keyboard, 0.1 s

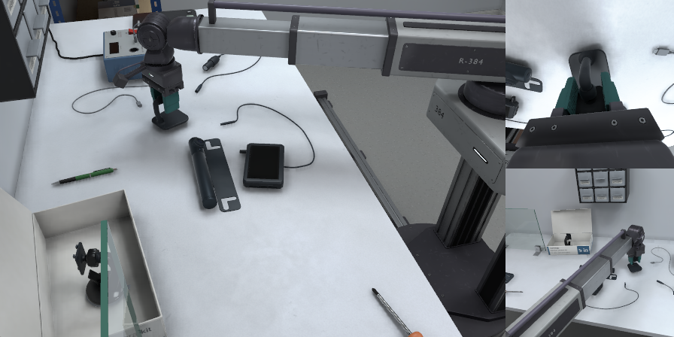R -215 644 982, 0 100 0, -69 0 73, 36. Camera 709, 0 66 75, 100 0 0

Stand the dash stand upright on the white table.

> r3 x34
